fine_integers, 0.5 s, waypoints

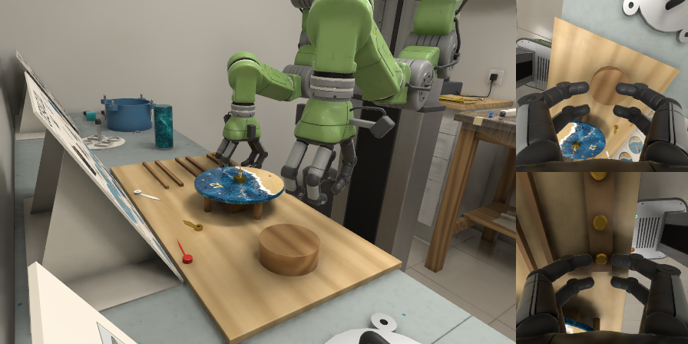R 391 -64 23, -1 0 -100, -100 2 1, 23, tips 18 -20 131, 18 19 130, -18 20 131, -18 -20 131. L 490 316 127, 0 0 -100, 95 31 0, 33, tips 18 25 131, 18 -25 131, -18 -25 130, -18 24 131. Base. Camera 851 661 340, -54 -76 -35, -83 56 6
39142,-6369,2287,21938,-22402,-25,2295,1842,-1952,13106,1842,1943,13045,-1842,1979,13066,-1842,-1953,13056,49028,31638,12683,-18478,-25389,16,3330,1843,2473,13073,1842,-2457,13093,-1842,-2459,13048,-1842,2443,13059,0,0,0

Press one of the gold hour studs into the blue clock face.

39154,-6379,2280,21939,-22400,-23,699,1842,-1269,13104,1842,1015,13047,-1842,1035,13067,-1842,-1010,13057,49019,31663,12655,-18478,-25389,21,3302,1843,2493,13118,1842,-2497,13149,-1842,-2504,13084,-1842,2485,13098,-13,-1,0
